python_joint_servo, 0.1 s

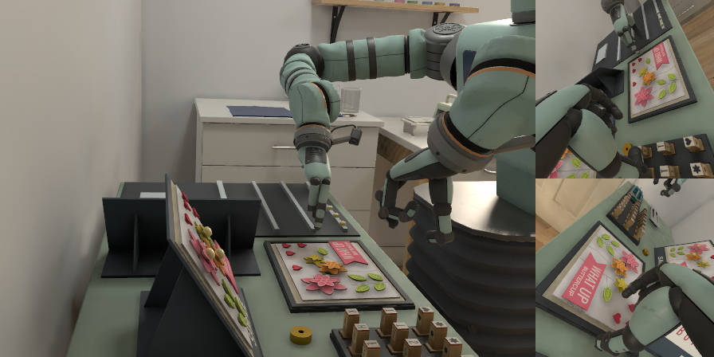R joints 85 40 -79 109 83 -49 27, 425 64 854, 1 6 -100, 20 98 6, 36, tips 13 6 105, 13 72 105, 5 37 62. L joints 62 114 -67 119 150 -50 -47, 398 360 935, 0 0 -100, -47 88 0, 25, tips 13 -13 91, 13 -65 92, 6 -36 63. Torso joints 195. Base. Camera 658 920 1152, -17 -95 -26, -99 16 5
right.servo_j([1.479, 0.691, -1.384, 1.904, 1.443, -0.861, 0.465])
right.gripper.move(0.036)
right.move_thumb(0.013, 0.006, 0.105)
right.move_index(0.013, 0.072, 0.105)
right.move_middle(0.005, 0.037, 0.062)
left.servo_j([1.086, 1.992, -1.170, 2.079, 2.623, -0.881, -0.823])
left.gripper.move(0.025)
left.move_thumb(0.013, -0.013, 0.091)
left.move_index(0.013, -0.065, 0.092)
left.move_middle(0.006, -0.036, 0.063)
torso.move(0.195)
base.move(0.000, 0.000, 0.000)

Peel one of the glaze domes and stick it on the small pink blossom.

right.servo_j([1.456, 0.717, -1.381, 2.005, 1.264, -0.949, 0.793])
right.gripper.move(0.019)
right.move_thumb(0.013, 0.018, 0.105)
right.move_index(0.013, 0.060, 0.105)
left.servo_j([1.086, 1.991, -1.170, 2.078, 2.623, -0.881, -0.823])
left.gripper.move(0.026)
